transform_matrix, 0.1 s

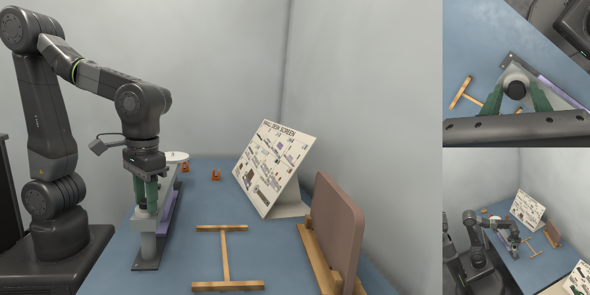R 369 -168 147, 0 0 -100, -67 75 0, 46. Base. Camera 507 -652 405, 6 97 -25, 100 -6 3
matrix: -0.747 -0.665 -0.002 0.369 -0.665 0.747 0.000 -0.168 0.001 0.002 -1.000 0.147; gripper: 0.046
base: 0.000 0.000 0.000

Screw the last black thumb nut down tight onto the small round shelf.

matrix: -0.746 -0.666 -0.001 0.369 -0.666 0.746 0.001 -0.167 0.001 0.001 -1.000 0.148
